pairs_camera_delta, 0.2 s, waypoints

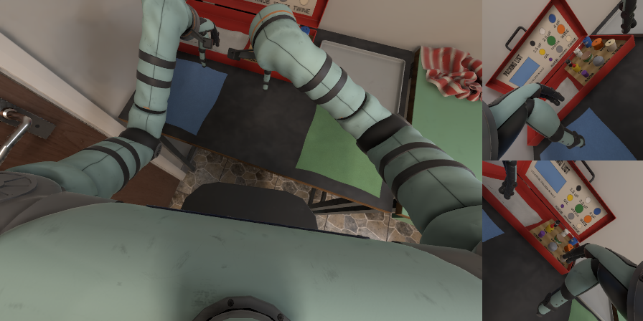R 81 -236 499, 2 30 95, 36 -89 27, 81, tips 13 -11 103, 18 89 104, 4 89 106. L -89 -310 532, 2 30 95, -36 89 -27, 70, tips 12 2 104, 18 -80 106, 3 -80 105. Base. Head 8 66. Camera 549, -2 -30 -95

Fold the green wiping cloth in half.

R: position x=+0 y=+0 z=+0 rotation rx=-0.1 ry=+0.0 rz=+0.0 thumb thumb_x=+0 thumb_y=+1 thumb_z=+0 index index_x=+0 index_y=+0 index_z=+0 middle middle_x=+0 middle_y=+0 middle_z=+0 | L: position x=+0 y=+0 z=+0 grip=-1 thumb thumb_x=+0 thumb_y=+0 thumb_z=+0 index index_x=+0 index_y=+0 index_z=+0 middle middle_x=+0 middle_y=+0 middle_z=+0 | base forward=-40 left=-34 turn_left=-0.2
